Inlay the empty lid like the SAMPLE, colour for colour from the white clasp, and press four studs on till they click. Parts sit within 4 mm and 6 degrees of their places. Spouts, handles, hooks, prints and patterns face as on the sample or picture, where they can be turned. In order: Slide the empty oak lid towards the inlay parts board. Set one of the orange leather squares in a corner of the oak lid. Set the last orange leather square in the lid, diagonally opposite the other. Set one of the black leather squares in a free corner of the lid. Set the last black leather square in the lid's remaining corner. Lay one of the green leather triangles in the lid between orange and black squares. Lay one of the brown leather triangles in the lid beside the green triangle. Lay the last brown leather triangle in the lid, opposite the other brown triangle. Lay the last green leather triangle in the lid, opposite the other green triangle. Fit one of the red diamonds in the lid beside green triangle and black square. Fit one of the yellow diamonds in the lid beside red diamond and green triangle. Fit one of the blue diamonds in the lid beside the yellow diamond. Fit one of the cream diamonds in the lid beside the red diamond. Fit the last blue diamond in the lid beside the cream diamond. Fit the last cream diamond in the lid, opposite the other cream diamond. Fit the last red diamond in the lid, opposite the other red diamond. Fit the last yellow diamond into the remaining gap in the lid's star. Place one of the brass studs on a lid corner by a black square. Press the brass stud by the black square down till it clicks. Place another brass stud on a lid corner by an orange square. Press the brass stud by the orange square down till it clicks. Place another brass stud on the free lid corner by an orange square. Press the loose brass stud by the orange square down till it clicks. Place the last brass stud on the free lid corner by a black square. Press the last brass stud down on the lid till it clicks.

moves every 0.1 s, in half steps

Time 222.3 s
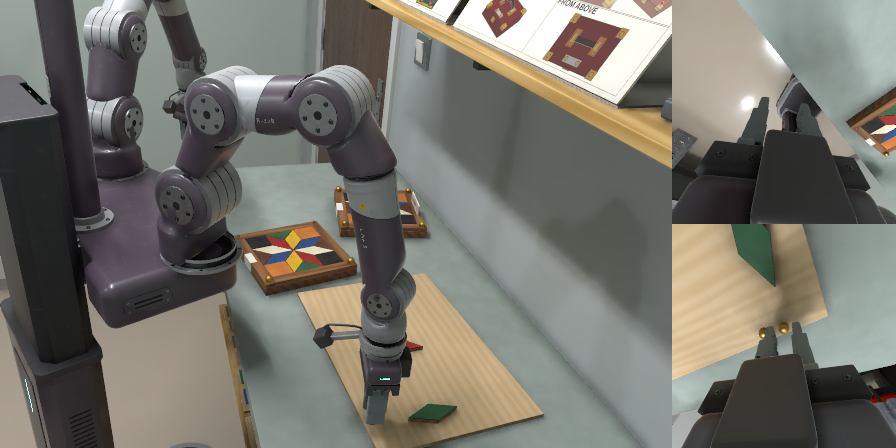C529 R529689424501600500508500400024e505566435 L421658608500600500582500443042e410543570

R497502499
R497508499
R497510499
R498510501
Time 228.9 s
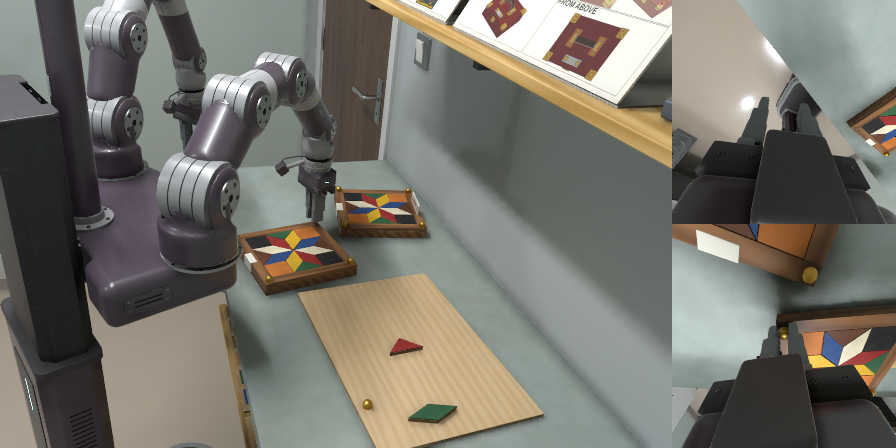C529 R500684577500600500554500416015e481585525 L421658608501600500582499443042e410543570

R499498498
hold
R499500498
R499504496
R499506496
R499508496
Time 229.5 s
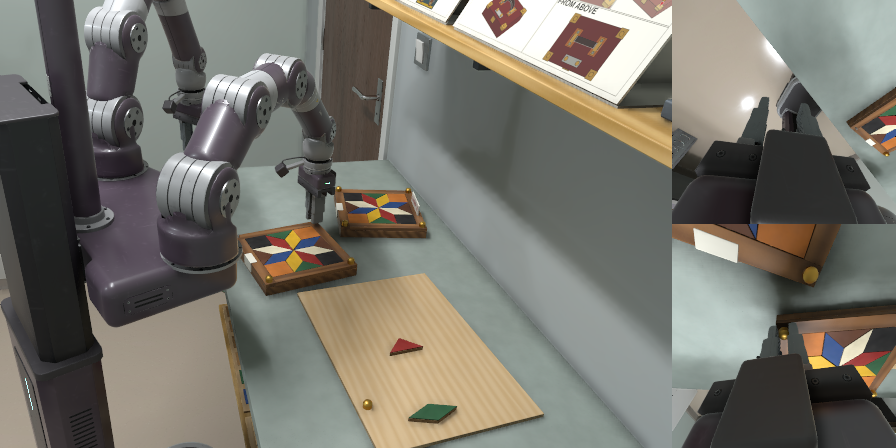C529 R500685577500600500554500416015e481585525 L421658608501600500582499443042e410543570

R501508497
R501506497
R501502497
hold
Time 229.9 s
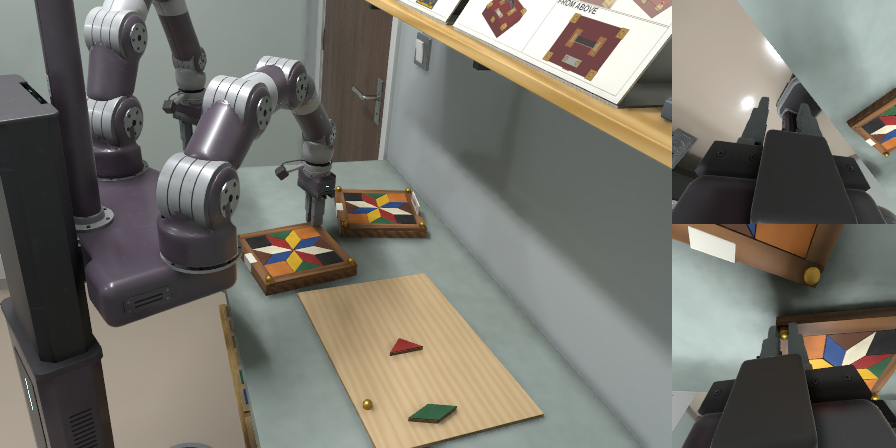C529 R500687577500600500554500416015e481586525 L421658608501600500582499443042e410543570

hold
R501500497501500497510
R501500497501500497508
R499498498500500500500
